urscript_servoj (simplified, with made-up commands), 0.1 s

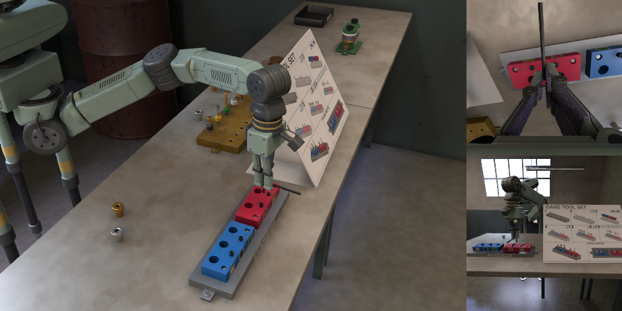R joints -40 114 90 65 67 99 -18, 830 48 112, 0 -1 -100, -17 -99 1, 4. Torso joints 570. Base. Camera 1118 -765 767, -34 75 -56, 91 41 -1
servoj([-0.6921, 1.9908, 1.5788, 1.1388, 1.1774, 1.7329, -0.3122])
rq_move(247)
set_torso([0.570])
set_base([0.000, 0.000, 0.0000])

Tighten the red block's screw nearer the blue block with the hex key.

servoj([-0.6849, 2.0212, 1.6243, 1.1402, 1.1343, 1.7052, -0.7922])
rq_move(255)
